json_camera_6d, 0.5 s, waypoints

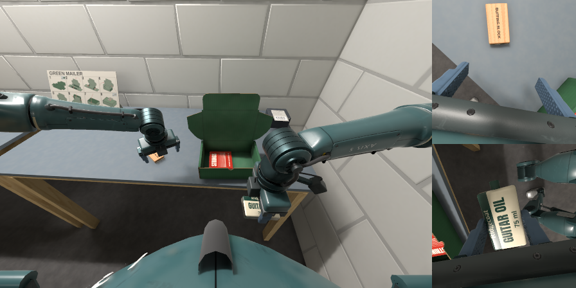R 117 166 384, 0 75 66, 0 66 -75, 55. L -212 40 571, -18 48 86, 87 -33 37, 110. Base. Head 0 42. Camera 511, 0 -74 -67
{"right": {"position": [0.117, 0.166, 0.384], "rotation": [1.000, 0.000, 0.004, 0.003, 0.665, -0.747], "gripper": 0.055}, "left": {"position": [-0.212, 0.040, 0.571], "rotation": [-0.460, -0.814, 0.354, 0.869, -0.332, 0.366], "gripper": 0.110}, "base": [0.000, 0.000, 0.000], "head": [-0.001, 0.735]}

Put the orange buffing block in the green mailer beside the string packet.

{"right": {"position": [0.117, 0.167, 0.384], "rotation": [1.000, 0.000, 0.003, 0.003, 0.665, -0.747], "gripper": 0.051}, "left": {"position": [-0.292, 0.022, 0.644], "rotation": [-0.660, -0.694, 0.288, 0.717, -0.468, 0.517], "gripper": 0.110}, "base": [0.000, 0.000, 0.000], "head": [-0.001, 0.734]}
